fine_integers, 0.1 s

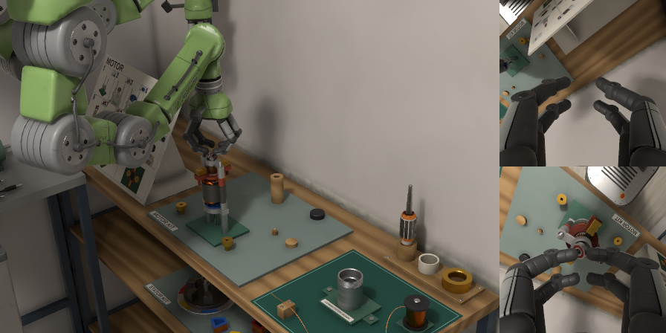R 452 -44 202, 0 0 -100, -58 81 0, 9, tips 18 -13 131, 18 12 131, -18 12 131, -18 -12 131. L 607 224 336, 0 -1 -100, 58 81 0, 33, tips 18 25 146, 18 -24 146, -18 -25 147, -18 24 147. Base. Camera -329 -1300 927, 51 73 -46, 81 -59 -5
45195,-4372,20246,-9588,29903,-66,903,1837,-1267,13059,1842,1236,13076,-1842,1216,13058,-1842,-1207,13077,60698,22416,33554,9595,29862,-57,3281,1824,2464,14621,1842,-2416,14623,-1842,-2457,14666,-1842,2427,14651,0,0,0

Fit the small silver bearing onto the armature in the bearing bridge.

45045,-4088,20278,-9587,29902,-69,927,1838,-1277,13066,1842,1268,13093,-1842,1225,13100,-1842,-1238,13094,60682,22419,33544,9594,29858,-69,3286,1824,2531,14624,1842,-2471,14632,-1842,-2405,14657,-1842,2360,14602,-17,0,1
